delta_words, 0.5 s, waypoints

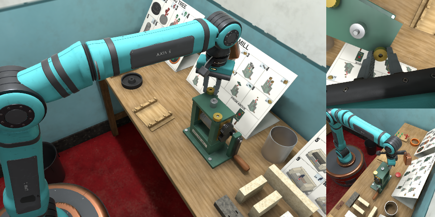R 162 578 626, 0 100 0, -93 0 37, 27. Camera 800, 0 73 68, 100 0 0

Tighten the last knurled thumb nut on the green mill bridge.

R down 1 cw 73 close 26
